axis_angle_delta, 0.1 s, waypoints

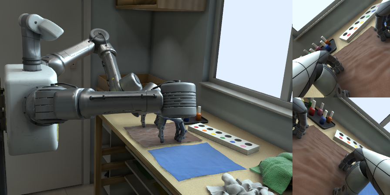R 591 -95 16, 0 0 -100, 100 1 0, 56, tips 13 15 134, 25 87 135, 7 87 135, -11 87 131. L 591 92 16, 1 0 -100, -100 0 -1, 56, tips 13 -15 134, 25 -86 136, 7 -88 135, -11 -87 132. Base. Camera -31 -1192 517, 40 88 -25, 91 -40 5

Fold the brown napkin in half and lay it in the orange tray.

right position: -0.6 0.0 -0.3; rotation: -0.95 0.08 0.30 0.3; gripper: 3.3; thumb: 0.1 0.6 0.0; index: 0.0 -0.6 0.0; middle: 0.0 -0.7 0.0; ring: 0.0 -0.8 0.0
left position: -0.6 0.0 -0.3; rotation: -0.15 0.97 0.18 0.5; gripper: 4.2; thumb: 0.1 -0.5 0.0; index: 0.0 0.7 0.0; middle: 0.0 0.8 0.0; ring: 0.0 0.9 0.0
base: 0.0 0.0 0.0
